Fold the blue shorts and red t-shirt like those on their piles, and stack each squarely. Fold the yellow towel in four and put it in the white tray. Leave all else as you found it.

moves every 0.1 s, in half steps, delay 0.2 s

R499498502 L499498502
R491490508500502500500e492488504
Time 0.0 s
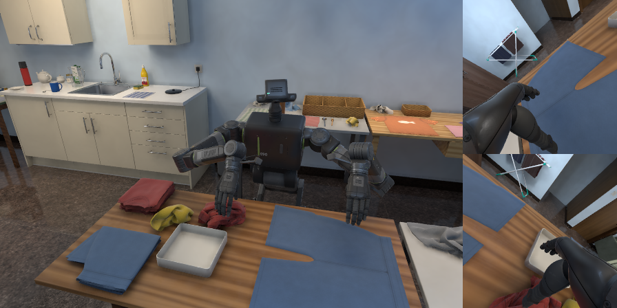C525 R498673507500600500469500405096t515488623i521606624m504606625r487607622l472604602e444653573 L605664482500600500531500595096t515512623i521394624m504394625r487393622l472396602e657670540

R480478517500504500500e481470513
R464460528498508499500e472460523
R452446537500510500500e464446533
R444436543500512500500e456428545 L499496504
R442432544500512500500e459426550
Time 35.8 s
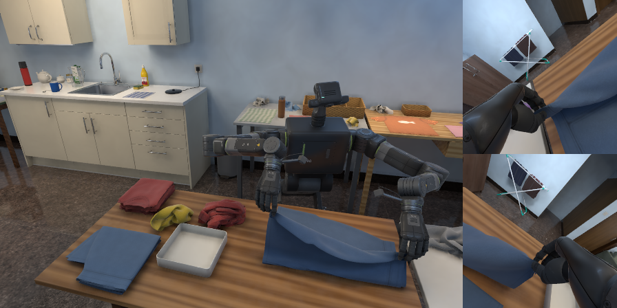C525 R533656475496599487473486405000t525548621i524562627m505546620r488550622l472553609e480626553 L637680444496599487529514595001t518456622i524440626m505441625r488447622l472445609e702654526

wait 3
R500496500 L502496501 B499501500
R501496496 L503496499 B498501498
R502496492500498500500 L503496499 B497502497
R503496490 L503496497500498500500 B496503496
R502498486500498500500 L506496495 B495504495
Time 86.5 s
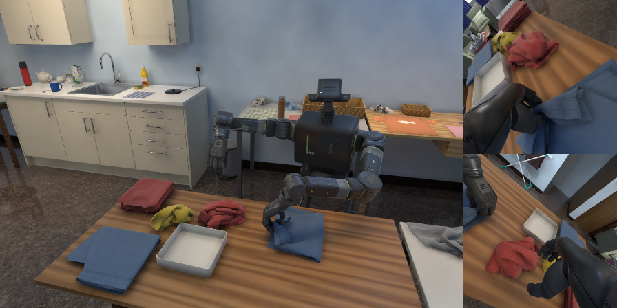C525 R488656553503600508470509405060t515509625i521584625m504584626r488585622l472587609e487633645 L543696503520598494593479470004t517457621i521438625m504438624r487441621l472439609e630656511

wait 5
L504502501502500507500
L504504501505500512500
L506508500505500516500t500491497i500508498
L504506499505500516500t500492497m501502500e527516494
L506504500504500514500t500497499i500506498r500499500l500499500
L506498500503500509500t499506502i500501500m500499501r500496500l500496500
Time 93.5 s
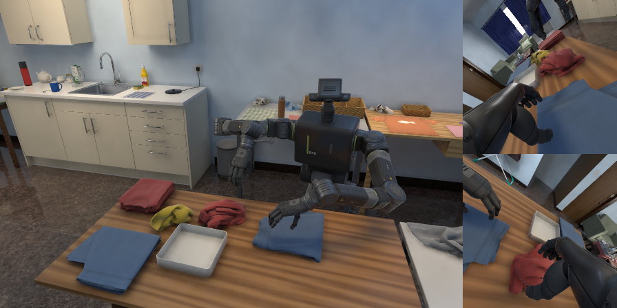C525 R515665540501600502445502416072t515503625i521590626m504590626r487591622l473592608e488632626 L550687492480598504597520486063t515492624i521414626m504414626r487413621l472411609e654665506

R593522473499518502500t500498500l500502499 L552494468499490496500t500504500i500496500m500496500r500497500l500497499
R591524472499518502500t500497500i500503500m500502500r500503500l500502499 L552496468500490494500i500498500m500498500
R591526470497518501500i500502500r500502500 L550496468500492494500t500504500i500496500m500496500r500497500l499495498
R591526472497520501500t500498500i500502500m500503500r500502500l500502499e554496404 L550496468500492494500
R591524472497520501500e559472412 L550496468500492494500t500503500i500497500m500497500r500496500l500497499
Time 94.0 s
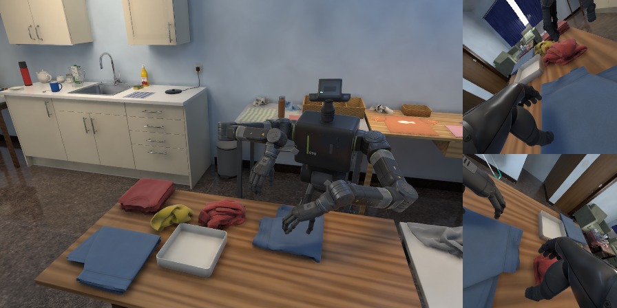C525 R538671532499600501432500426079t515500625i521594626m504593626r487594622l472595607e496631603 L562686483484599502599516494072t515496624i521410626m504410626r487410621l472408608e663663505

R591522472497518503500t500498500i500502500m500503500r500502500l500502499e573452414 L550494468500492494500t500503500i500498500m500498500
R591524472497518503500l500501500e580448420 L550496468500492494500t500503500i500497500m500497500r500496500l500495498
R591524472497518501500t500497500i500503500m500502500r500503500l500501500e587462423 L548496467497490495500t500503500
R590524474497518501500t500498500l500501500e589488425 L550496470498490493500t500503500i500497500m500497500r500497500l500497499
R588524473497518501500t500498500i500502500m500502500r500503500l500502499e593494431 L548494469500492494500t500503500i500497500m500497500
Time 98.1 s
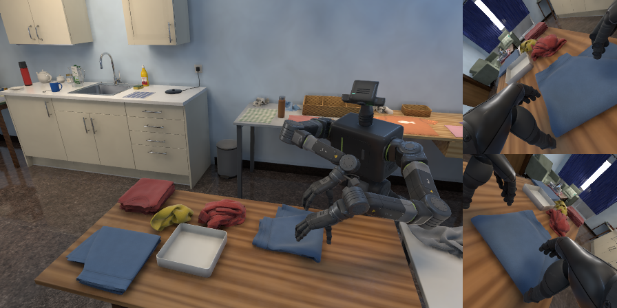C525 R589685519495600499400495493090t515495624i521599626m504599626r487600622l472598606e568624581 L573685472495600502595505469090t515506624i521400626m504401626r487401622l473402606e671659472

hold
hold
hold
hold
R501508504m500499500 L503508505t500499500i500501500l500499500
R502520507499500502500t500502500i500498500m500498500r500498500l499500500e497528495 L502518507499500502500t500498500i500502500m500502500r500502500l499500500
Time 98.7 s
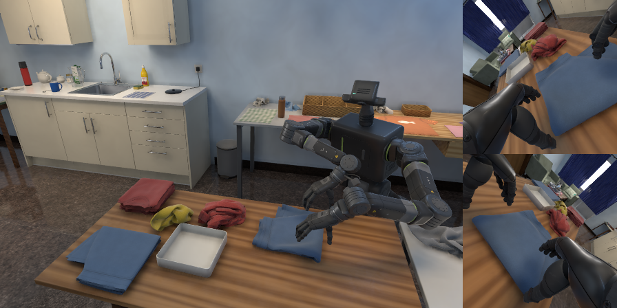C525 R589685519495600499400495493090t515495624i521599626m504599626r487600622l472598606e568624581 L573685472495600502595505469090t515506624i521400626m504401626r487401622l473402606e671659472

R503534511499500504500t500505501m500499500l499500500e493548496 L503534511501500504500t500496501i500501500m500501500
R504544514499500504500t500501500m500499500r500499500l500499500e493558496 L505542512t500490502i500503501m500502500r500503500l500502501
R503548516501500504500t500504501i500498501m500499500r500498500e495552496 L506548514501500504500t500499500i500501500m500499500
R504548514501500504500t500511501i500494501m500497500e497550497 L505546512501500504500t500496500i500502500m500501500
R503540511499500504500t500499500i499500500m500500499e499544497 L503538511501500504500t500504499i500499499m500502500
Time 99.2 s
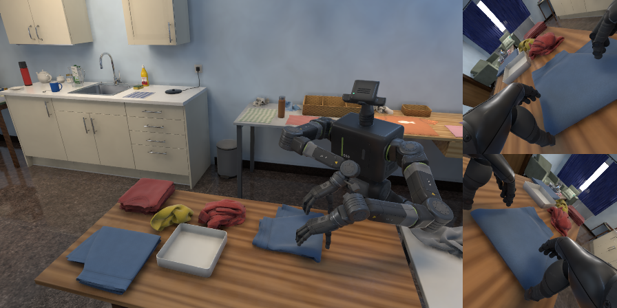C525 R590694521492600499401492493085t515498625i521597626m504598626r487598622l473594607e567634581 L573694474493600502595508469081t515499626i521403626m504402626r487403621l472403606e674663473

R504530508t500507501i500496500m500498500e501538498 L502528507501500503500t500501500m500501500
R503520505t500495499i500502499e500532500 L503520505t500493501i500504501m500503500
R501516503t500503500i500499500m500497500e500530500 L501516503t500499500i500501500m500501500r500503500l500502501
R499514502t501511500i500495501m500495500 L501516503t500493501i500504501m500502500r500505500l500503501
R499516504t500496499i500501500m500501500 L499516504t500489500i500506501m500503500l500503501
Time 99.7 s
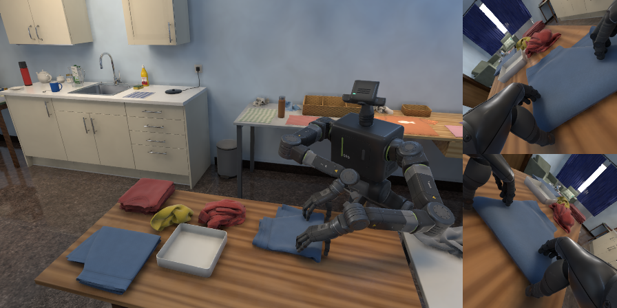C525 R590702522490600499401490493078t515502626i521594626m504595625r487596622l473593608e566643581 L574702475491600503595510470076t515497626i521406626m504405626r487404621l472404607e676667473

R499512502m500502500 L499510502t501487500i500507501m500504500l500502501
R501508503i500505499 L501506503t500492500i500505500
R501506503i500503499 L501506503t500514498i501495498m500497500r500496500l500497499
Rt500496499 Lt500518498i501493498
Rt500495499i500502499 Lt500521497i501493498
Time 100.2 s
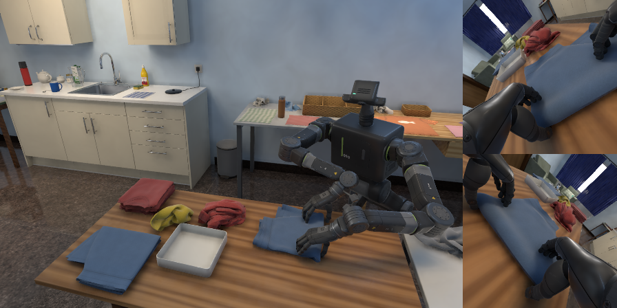C525 R590704523490600499401490493079t515501625i521595626m504595625r487596622l473593608e566645581 L574704475490599503595510470065t515488626i521409626m504407626r487408622l472406608e676668474

Lt500516497i500495499m500498499
Rt500495499m500501500
Li500499500
Rt501495499i500499500m500502500 Lt500501500
Lt500498501i500501501m500499501
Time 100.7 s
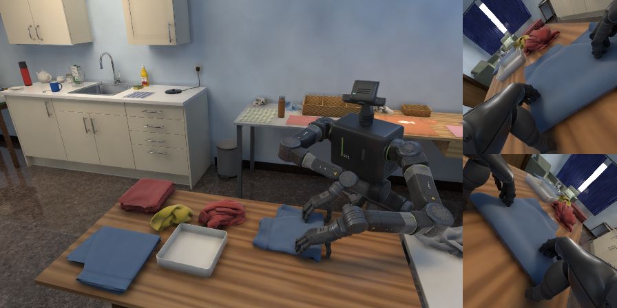C525 R590704522491600499401491493082t515499624i521597625m504595625r487596622l473594607e566645581 L574705475491600503595510470092t515510622i521402624m504404624r487405621l472404607e676669474

Rt501500500i500497500m500499500r500498500l499501500 Lt500494502i500503501m500501501r500502500l500502501
R499504502t500501500e503510499 L499502502t500487502i500507501m500503500r500506500l500505502
R497504503501500503500t500504501i500495501m500497501r500497500l499500500e502516501 L497502503499500502500t500480502i500510501m500505500
Rt500507501i500495501m500498500r500493500l500496502 Lt501473502i500513501m500507500
R495504503t500514501i500493501m500497500r500493500 L497504503t501476501i500511501r500503500l500502501
R495504503499500502500t501523501i500490501m500495500 L495506503t501476499i500512500m500507500r500504500l500504501
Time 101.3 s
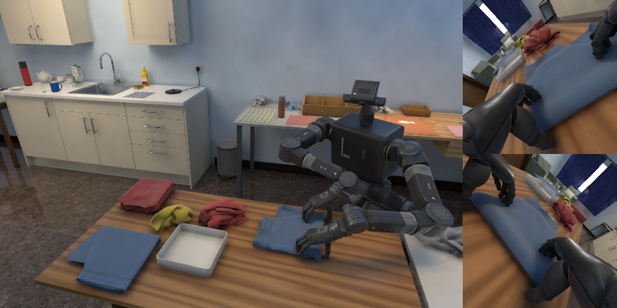C525 R590704523490600499401490493081t515497624i521593625m504593625r487594622l472594608e566647581 L573704475490599503595510470077t515500624i521409626m504407625r487410621l472408608e676668474

R493504502l500499500 L494506505501500503500t501480497i500512499m500508500r500506500l500506501
R493506502501500504500t501525498i500488500m500493500r500497500l500499500 L494506505i500513498m500511499r500509500l500509500
R493506502t501522496i500487498m500492499r500495500l500497500 L497504503t500494498i500510499r500508500
Rt501518496i500487498m500490499r500492500l500495499 L499504502500500500500t500504500i500503500m500503500r500503500l500501499
R497502503499498502500t500507498m500492499r500492500l499495500 L499502502500500500500t499511501i500498500l500498499
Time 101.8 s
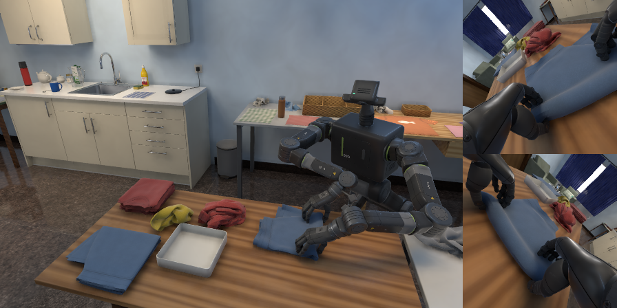C525 R588704522489599499401489493049t516520624i521582626m504587625r487586622l473585610e566647581 L572704475488599504595512470036t516472623i521423625m504419625r487418621l473419611e675669474

Rt500496501i500496500m500496500r500497500l499500499 L499502502500500500500t499517501i500493500m500496501r500495500l500495500
R497502501t499487502i500502500m500499500l499502499 L497502503500500500500t499511501i500496500m500500501r500499500l500499500
R497502501500500500500t499482502i500506500m500502501r500503500l500504499 L497504503500500500500t499511500i500495500m500499500r500498500l500498500
R496502501499500502500t499487501i500504500m500500501r500501500l500500499 L497504503t499507500i500499500m500502500r500502500l500502500
Rt499489501i500504501 L499506504499500502500
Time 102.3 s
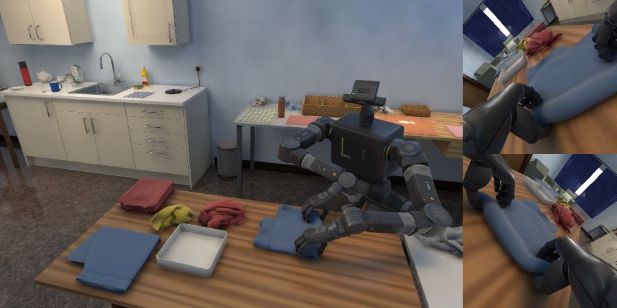C525 R587705522487599499401487492040t516523623i521576625m504580624r487580622l472582610e566647581 L571704476487599504594513470050t515484624i521420625m504419625r487418621l472416610e675669475

R497504501501500503500t499492501i500500501m499497501r500498500l500497500e500514500 L499506504501500503500t500501500m500500501r500504500l500502500
R497504503i500499501 L497506503501500503500t500491500i500504500m500501500r500505500l500505500
R497506503501500503500t499498501i500496500m500497500r500496500l500497500 Lt501481498i500509499m500504499
R495506503t500505500r500494500l500495500 L494506505501500503500t502472495i499514498m500507498r500503500
R495506503499500504500t501516498i500492499m500496499l500495500 L494506505501500504500t502475494i499513498m500507498r500503500l500503500
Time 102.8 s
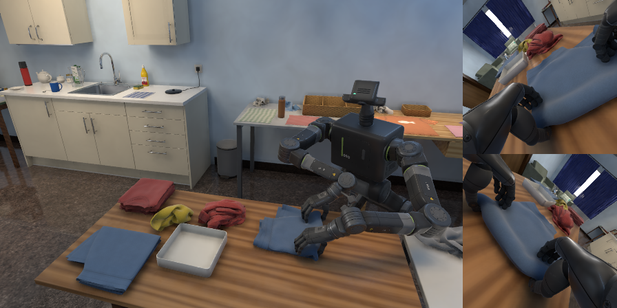C525 R586704522485599499401485493047t515516624i521579626m504578626r487579622l472580609e566648582 L570704476486599504594515470050t515485624i521421625m504420625r487422622l472420610e675670475

Rt502526495i500488498m500494499r500496500 L496502505t501484496i500511499m500508499r500506500l500505500
R495506503500500506500t502527493i500487497m500493498r500497500l500497500 L497502503501500503500t500492499i500508499m500506500r500507500l500507500
R495502503t501518495i500488498m500492499r500495500l500495500e505508497 L497502503501500503500t499498500i500506499r500506500l500506500
R497502503501500504500t500507498r500494500l500494500e502514501 L497504503501500503500t499499500m500504500r500505500l500505500
R497502503499500504500t499500501i500494499r500494500l500494500 L497504503501500504500t499501501i500504500m500503500l500504500
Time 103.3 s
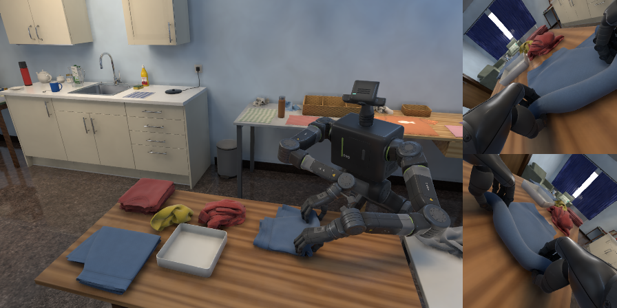C525 R585705522482598498402482493016t517540620i521569624m504571624r488572622l472574609e566648581 L569704476483598506594518470017t517462621i521431624m504429624r487430622l472428610e675671475

R497504503501500504500t499499501i500495499m500496500r500495500l500495500 L497504503t500498500i500505500m500503500
R497502503501500504500t499497502i500496500r500496500 L497502503501500504500t500494499i500505500m500503500r500502500
R497502501501500504500t499495502i500498500m500498500l500498500 Lt500494499m500503500r500502500l500502500
Rt499494502i500500501m500499500r500498500l500498500 L499504504t500497500i500503500r500503500
Rr500498500l500498500 L499504504500500500500t500500501i500502500l500502500
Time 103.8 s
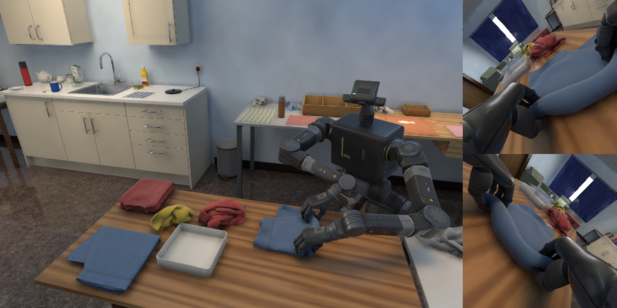C525 R584704522478598498403478493014t517538622i521566624m504567624r488565622l472566609e566649581 L568704477479597507593522470017t516465622i521434624m504432624r487434622l472432610e675672475

Lr500502500l500502500
Rt500505499i500496499m500497500 Lt500491498i500505499m500504500r500502500
Rt501514496i500492498m500495499r500498499 Lt501481493i500510497m500506498l500502500
Rt501519493i499489496m500493498l501499500 Lt502479492i500511497m500507498r500502500
Rt501518493i499489497m500493498l501498500 Lt502481492i499511497m500507498r500502500l500502500
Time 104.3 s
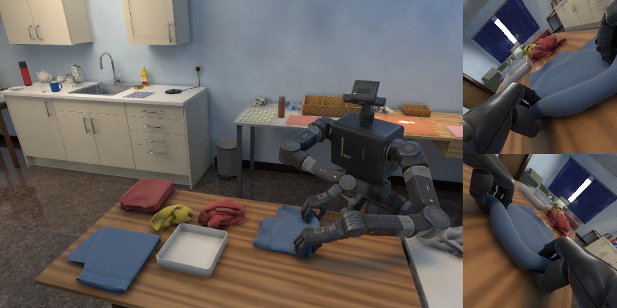C525 R584704522477597498403477493015t516535623i521565625m504566625r488563622l472564609e566649581 L568704477478597507593523471016t516466623i521436625m504434625r487437622l472435610e675672476

Rr500498500 Li499511497
Ri500489497 Lt501484494
Rt501513495m501494499r500498500l500499500 Li500512497
Ri500488497r500498500 Lt501484494r500501500
Rm500493498l500499500 Lt501483493m500507498r500502500l500501500
Rt501514494i500487496r500497500l500498500 Li499513496
Rm500492498
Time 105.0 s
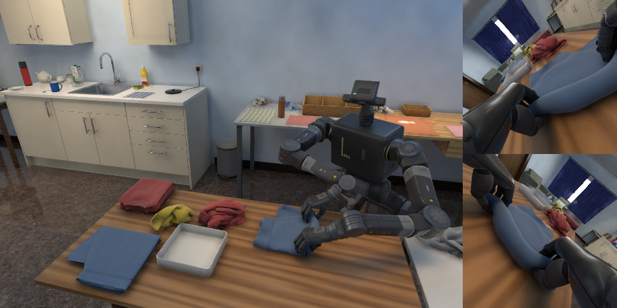C525 R583704522477597498403477493006t517542621i521563625m504563625r487560622l473561609e566649581 L567704477477597507593524470010t516461622i521436625m504435625r487440622l472438610e675672476

hold
Rt501515494 L502506501
R501500504i499487496r500498499l500499500 L502502501
R499490504499498496500r500497499 L497490501499500496500m501507498
R494474506500498494500m500492497 L495474503498500493500
R487454507501498490500t501516493l500499500 L487454507497500491500
R482438509501498490500i499487496e479458521 L485440508497500491500t501484493m500506498r500502500l501501500
R480432510500496494500e481432521 L481430509498498493500m500506498
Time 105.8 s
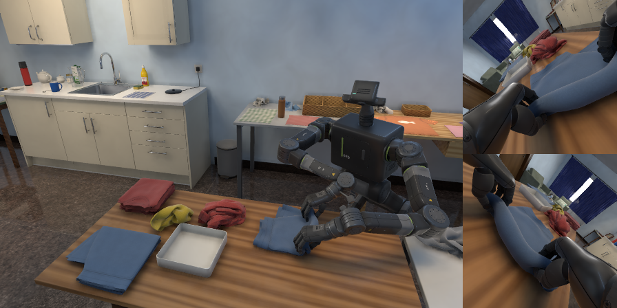C525 R582700522480598498402480492005t517542622i521562625m504561625r487558622l473559609e564647583 L566700477481598506593520470008t516460622i520437625m504437625r487440622l472438610e673670475

R479434512501496496500e485414520 L481432509
R477436512501496498500t501517493i500487496r500498500e491408520 L480434510499498497500i500512496
R475436511501496498500m501493497l500499500e494410525 L478436510499498497500t501484494
R475434511501496498500i499486495e496410532 L476434509
R475434513501496498500t501518492i499486495m501492497e497420535 L478434510499498497500t501483493i499513496l500501500
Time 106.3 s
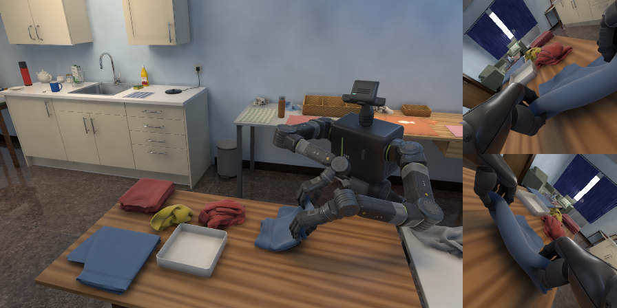C525 R577684524484599498402484488005t517542622i521562625m504561625r487557622l473558609e560627589 L561684479485599505594516471007t516460622i521438625m504438625r487441622l473439610e665661475

R475434513501496498500e502424534 L477434512499498497500m500506498
R475436511501496498500e499442535 L478434510r501502499
R478434510501496498500r500498500e495458534 L480434510498498499500m501507498
R478434510501496498500e494468534 L482434509498496499500
R481434509501496498500 L487434507
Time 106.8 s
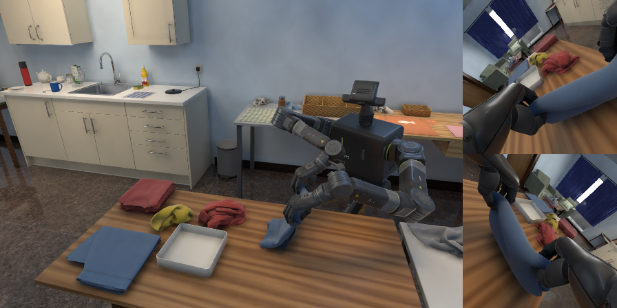C525 R570668527486599498402485485005t517541622i521562625m504560625r487557622l473557609e560610597 L556668481486599504595514472007t516460622i520438625m504438625r488441622l473440610e656652476

R482432509500496500500 L490432505500496500500m500507497l500501500
R485432508500494500500 L492430506
R487432508500494500500 L492432506500496500500
R487432508500494500500 L494432506t502482493
R484432510l500499500e505472525 L494432505500496500500e481452513
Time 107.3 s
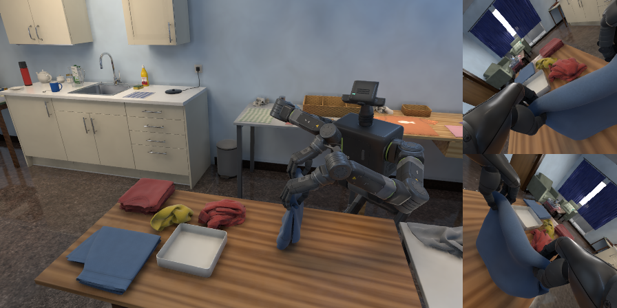C525 R566652528487599497403486480005t518541622i521562625m504560625r487556622l473557609e560603604 L553652482486599504596514475007t516460622i520438625m504438625r488442622l473441610e650643478

R485432508500496500500 L494430506i500514496
R487436508499494502500 L494434505498496499500r500502500
R489450507 L494448505
R492464506 L497462503t502481492m500508497l500501500
R497480503 L499480504i500514495r500502499
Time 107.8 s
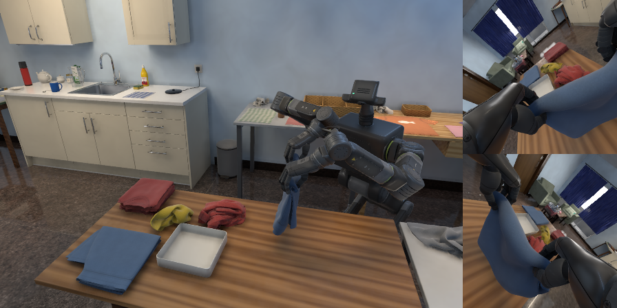C525 R562637529486599497404486476005t518541622i521562625m504560625r487556622l472557609e561597610 L551637482487599503597513478007t516460623i521438625m504438625r488442622l473441609e646632482

hold
Li499515495
R501498503500498500500 Lr500502500
L501496503
hold
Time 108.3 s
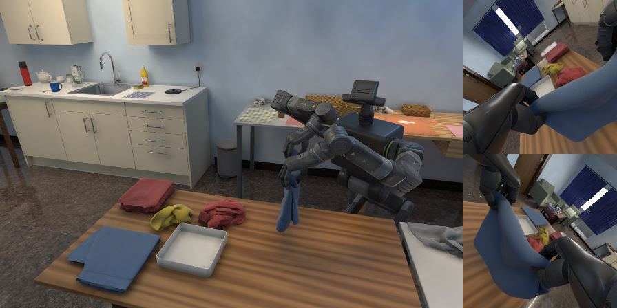C525 R562634529486599497404486476005t518541622i521562625m504560625r487556622l472557609e561597610 L551635482487599503597513478007t517460623i521438626m504439625r487443622l473442609e645630482

hold
hold
hold
hold
hold
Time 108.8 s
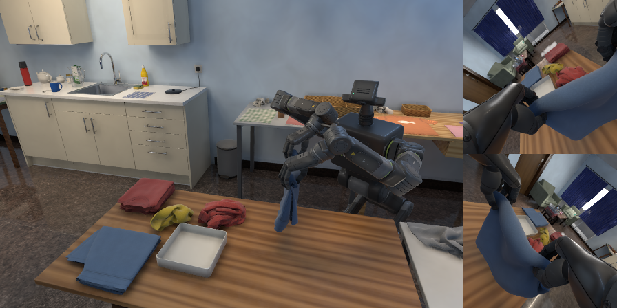C525 R562635530486599497404486475005t518541622i521562625m504560625r487556622l472557609e561597610 L551634482487599503597513478007t516460623i521438626m503439625r487443622l473442609e645630482

hold
hold
hold
hold
hold
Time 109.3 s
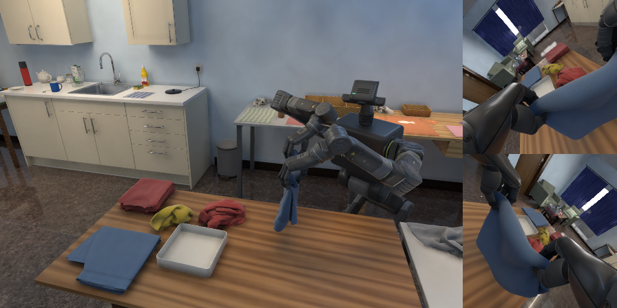C525 R562635530486599497404486475005t518541622i521562625m504560625r487556622l472557609e561597610 L551634482487599503597513478007t516460623i521438626m503439625r487443622l473442609e645630482

hold
hold
hold
hold
hold
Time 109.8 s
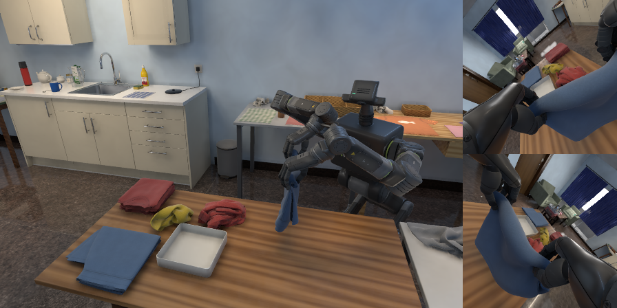C525 R562635530486599497404486475005t518541622i521562625m504560625r487556622l472557609e561597610 L551634482487599503597513478007t516460623i521438626m503439625r487443622l473442609e645630482

hold
R489494501499496502500 L498494499501494503500
R477492499499492504500 L495492496501490504500
R459488497497486503500 L492488493500484506500
R447486496496480505500 L490486493500480506500
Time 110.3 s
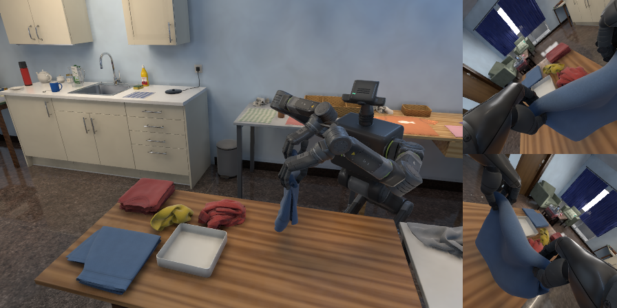C525 R560634529485599496405485473005t518541622i521562625m504560625r487556622l472557609e560597611 L550634482485599503597515481007t516460623i521438626m503439625r487443622l473442609e645630482

R440484496496478507500e479512533 L488484492499478508500
R440486496498478508500e481512532 L488484492499476508500
R441484494498478508500e482514530 L488484492499476508500
R442484492496476507500e481518527 L488484492499476508500
R440484489493476508500 L487484496499478508500
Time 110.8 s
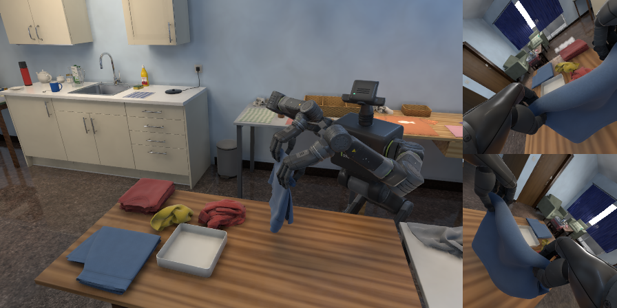C525 R545631527481598491412480457004t518542622i521562625m504560625r487555622l472557609e555600619 L547631479479598500598521500007t516460623i521438626m503439625r487443622l473442609e646630481

R440484489493478508500 L488484498499478508500
R443486488496478507500 L488486498499478508500
R441486488496478507500 L488484498498476508500
R441484488494478506500 L488484498498476508500
R442484486494478506500 L487484500498476508500
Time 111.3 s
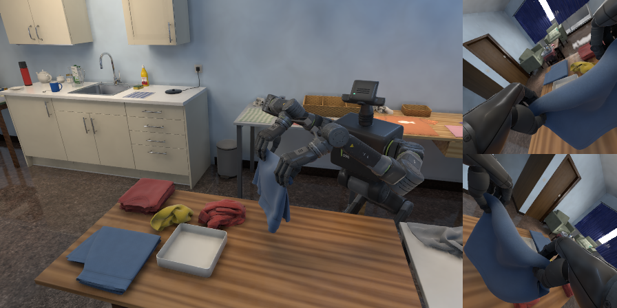C525 R530628523478596484424473441004t518542622i521562625m504560625r487555622l472557609e551605624 L543628477473596495594528519006t515460623i521438626m503439625r487443622l473442609e646629482

R444484484494478506500 L487484502498478508500t503480492
R445486482492478506500e492520498 L485484501497478510500e493486508
R443484482492478506500e494518494 L485484501495478509500e488484511
R445484482492478506500 L487486502496478507500m501508497r500502499l500501500
R457486484494482505500 L488486505498480506500
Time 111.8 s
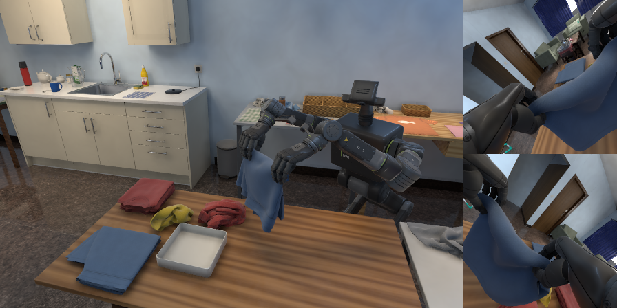C525 R515625519478594474438466429004t519542622i521562625m504560625r487555622l472557609e549610624 L538625476468594486587534536006t515459623i521438626m503438625r487443622l473442609e644626484

R468492490497488503500 L493490502499486504500
R485494495497492503500 L497494501499492504500
R496494499
hold
L504496501
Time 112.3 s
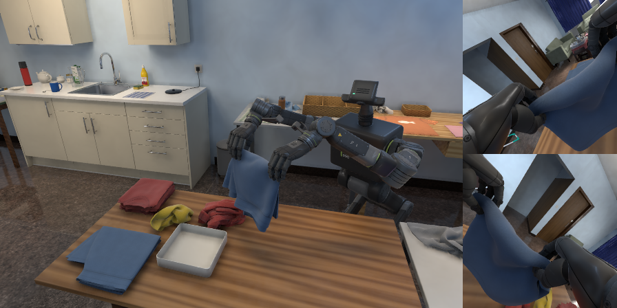C525 R507623516478593469447462424004t519542622i521562625m504560625r487555622l472557609e548613622 L536623477467593482581538544006t515459623i521438626m504438626r487443622l473443609e642625486

hold
hold
hold
R506498502 L504496501
hold
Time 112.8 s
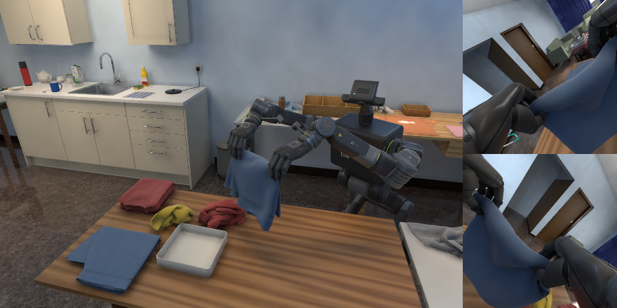C525 R507623516478593469446462424004t519542622i521562625m504560625r487555622l472557609e548613622 L536623477467593482581538544006t515459623i521438626m504438626r487443622l473443609e642625486

hold
L504496501
R502496501
hold
hold
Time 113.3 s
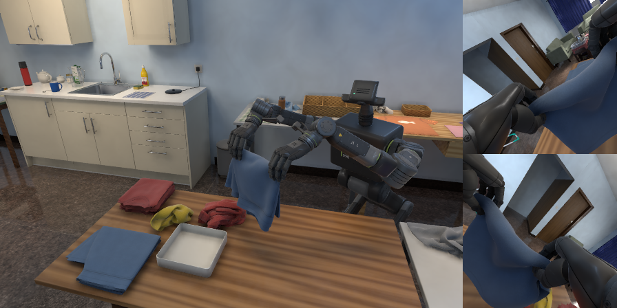C525 R508623516478593469446462424004t519542622i521562625m504560625r487555622l472557609e548613622 L536623477467593482581538544006t515459623i521438626m504438626r487443622l473443609e642624486

hold
hold
B501497501
B503492503
L501498503 B505487506
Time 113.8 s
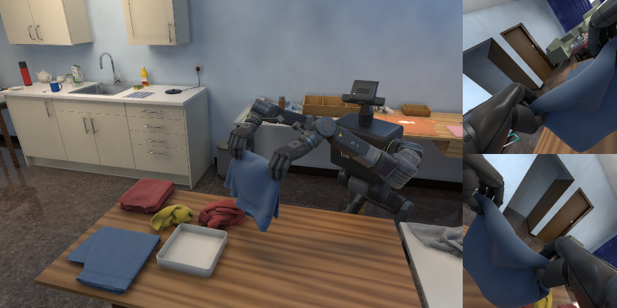C525 R508623515478593469446462424004t519542622i521562625m504560625r487555622l472557609e548613622 L536623477467593482581538544006t515459623i521438626m504438626r487443622l473443609e642625486

B507482508
B509477509
B511471511
B513467513
B514463515
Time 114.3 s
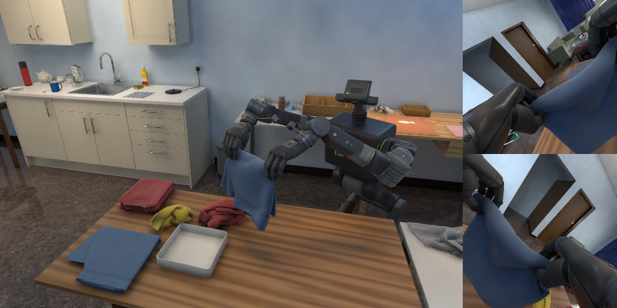C525 R501623516479593469449462423004t519542622i521562625m504560625r487555622l472557609e538613624 L531623478467593481580538547006t515459623i521438626m504438626r487443622l473443609e636625491

B516459517
B518454519
B519451520
B521447522
B522444523
